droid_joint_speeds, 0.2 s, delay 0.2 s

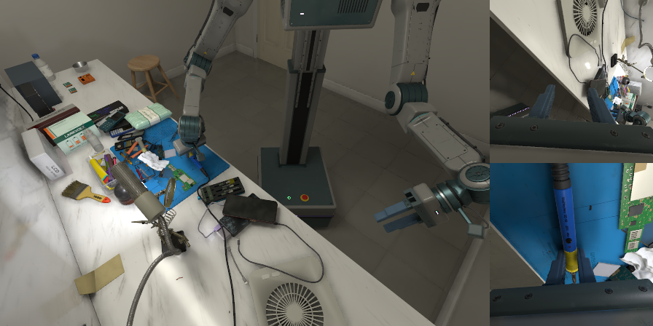R joints -11 34 99 -159 107 -34, 319 -503 22, -32 -25 -91, 61 -79 0, 16. L joints 33 0 65 50 -90 2, 691 83 148, 9 -76 -64, -8 -65 76, 49. Torso joints 836. Camera 1000 -242 715, -67 -4 -74, -2 100 -4

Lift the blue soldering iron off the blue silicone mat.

[-0.02, 0.08, 0.12, 0.09, 0.09, 0.06, 1.00, 0.00, 0.00, 0.01, 0.00, 0.00, 0.00, 0.55, 0.000]
